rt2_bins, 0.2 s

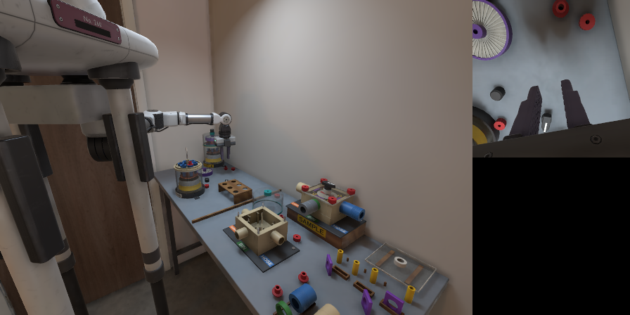R 795 -258 118, 4 3 -100, 52 -86 0, 26. Base. Camera -359 -486 491, 94 13 -31, 13 -99 -2

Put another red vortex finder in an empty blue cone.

0 160 132 112 128 128 128 195 128 128 128
